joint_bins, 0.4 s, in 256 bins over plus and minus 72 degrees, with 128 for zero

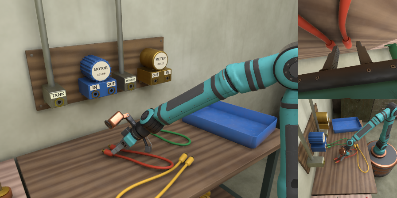R joints -20 4 122 59 15 -65, 716 292 784, 57 45 -68, -56 82 7, 41. Camera -101 778 1392, 72 -59 -37, -64 -77 -1

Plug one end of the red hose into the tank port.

126 134 124 134 125 123 96
